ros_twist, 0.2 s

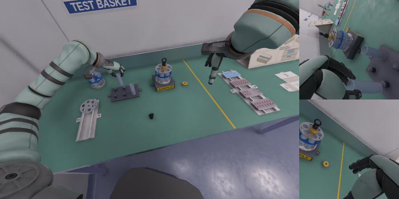R 527 -99 230, 0 0 -100, 100 0 0, 81, tips 13 -10 103, 18 89 104, 3 90 105. L 573 316 120, 30 16 -94, -46 89 0, 19, tips 13 -24 104, 18 -55 105, 3 -55 105. Base. Camera 197 22 465, 57 19 -80, 24 -97 -6

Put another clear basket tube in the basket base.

right_twist: {linear: {x: 0.000, y: 0.000, z: 0.000}, angular: {x: 0.00, y: 0.00, z: 0.00}}
right_gripper: {position: 0.081}
right_thumb: {thumb_x: 0.000, thumb_y: 0.000, thumb_z: 0.000}
right_index: {index_x: 0.000, index_y: 0.000, index_z: 0.000}
right_middle: {middle_x: 0.000, middle_y: 0.000, middle_z: 0.000}
left_twist: {linear: {x: 0.006, y: 0.175, z: 0.105}, angular: {x: 0.00, y: 0.00, z: -0.49}}
left_gripper: {position: 0.004}
left_thumb: {thumb_x: 0.000, thumb_y: 0.000, thumb_z: 0.000}
left_index: {index_x: 0.000, index_y: 0.000, index_z: 0.000}
left_middle: {middle_x: 0.000, middle_y: 0.000, middle_z: 0.000}
cmd_vel: {linear: {x: 0.000, y: 0.000}, angular: {z: 0.00}}
